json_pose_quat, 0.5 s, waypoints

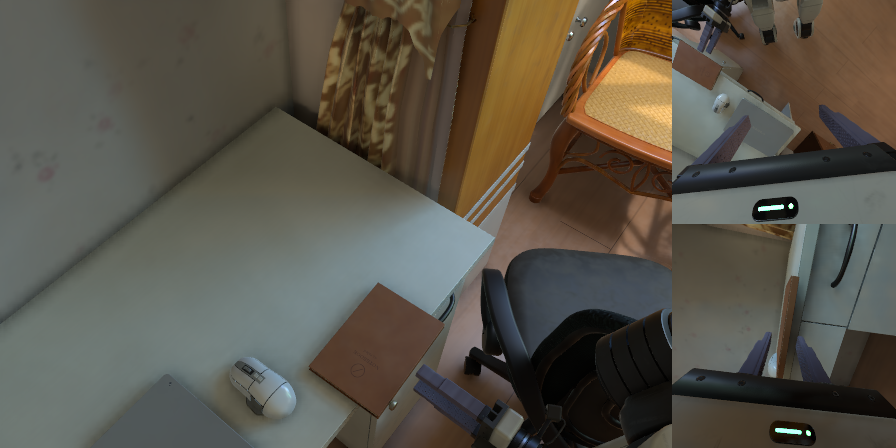R 201 -421 763, 70 -72 -4, -3 3 -100, 46. L 434 -70 1192, 0 0 -100, 0 100 0, 128. Camera 387 -19 1777, -6 -59 -80, -100 10 0
{"right": {"position": [0.201, -0.421, 0.763], "rotation": [0.260, -0.271, 0.670, -0.640], "gripper": 0.046}, "left": {"position": [0.434, -0.070, 1.192], "rotation": [0.000, 0.000, 1.000, 0.000], "gripper": 0.128}}

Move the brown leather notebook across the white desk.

{"right": {"position": [0.226, -0.449, 0.759], "rotation": [0.257, -0.271, 0.673, -0.638]}, "left": {"position": [0.435, -0.070, 1.192]}}
